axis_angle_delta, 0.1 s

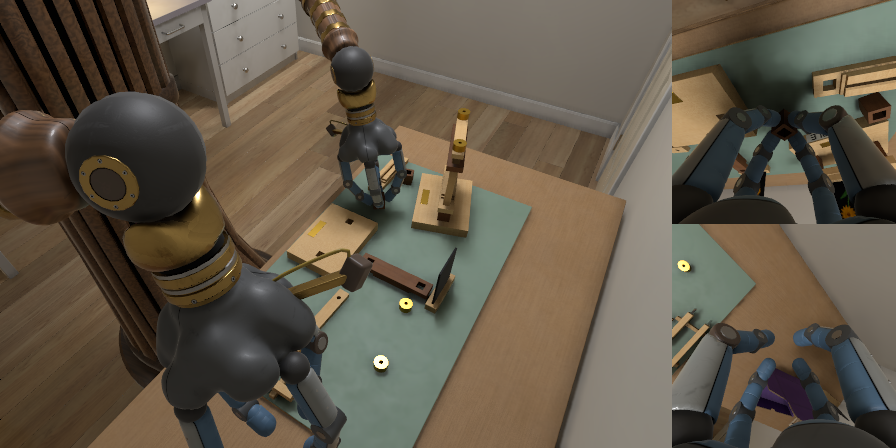R 606 -461 288, 35 -15 -92, -16 -98 10, 42, tips 0 -31 179, 31 0 179, 0 31 179, -31 0 179. L 500 131 53, 28 -12 -95, -34 91 -22, 21, tips 0 21 179, 20 0 179, 0 -20 179, -20 0 179. Base. Camera 714 -577 720, -29 64 -72, 92 40 -2

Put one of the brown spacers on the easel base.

right position: 0.0 0.0 0.0; gripper: 4.2; thumb: 0.0 0.0 0.1; index: 0.0 0.0 0.0; middle: 0.0 0.0 0.0; ring: 0.0 0.0 0.0
left position: -0.9 -2.5 2.0; rotation: 0.01 0.02 -1.00 4.1; gripper: 0.7; thumb: 0.0 -1.0 -0.6; index: -1.7 0.0 -0.9; middle: 0.0 1.5 -0.8; ring: 1.7 0.0 -0.9
base: 0.0 0.0 0.0
